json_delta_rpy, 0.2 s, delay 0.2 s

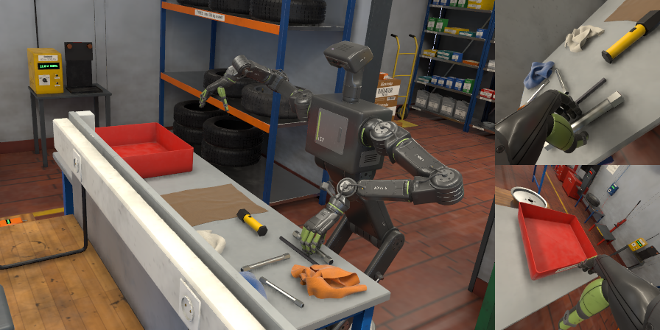R 324 -508 1135, 1 0 -100, 65 -76 1, 96, tips 15 -12 123, 21 106 124, 4 106 125, -13 107 122, -28 104 102. L 364 269 864, 0 0 -100, -100 6 0, 34, tips 15 -22 124, 21 -71 125, 4 -72 125, -12 -72 122, -27 -74 109. Base. Camera 1355 1311 1670, -52 -77 -36, -84 53 8

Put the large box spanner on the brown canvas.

{"left": {"grip": 0.31, "thumb": {"thumb_x": -0.1, "thumb_y": -4.3, "thumb_z": -0.1}, "index": {"index_x": -0.1, "index_y": 4.4, "index_z": -0.1}, "middle": {"middle_x": 0.0, "middle_y": 5.0, "middle_z": -0.1}, "ring": {"ring_x": 0.0, "ring_y": 5.0, "ring_z": 0.0}, "little": {"little_x": -0.1, "little_y": 5.6, "little_z": -0.1}}}
